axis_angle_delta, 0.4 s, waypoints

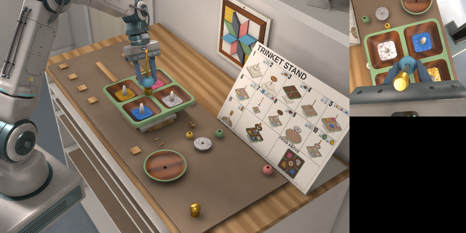R 554 -25 162, -18 -37 -91, -90 43 1, 39. Base. Camera -283 -844 995, 58 49 -65, 64 -77 0

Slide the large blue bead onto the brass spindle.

position: 0.0 0.0 -1.3; rotation: 0.42 -0.74 0.52 0.1; gripper: 3.0
base: 0.0 0.0 0.0
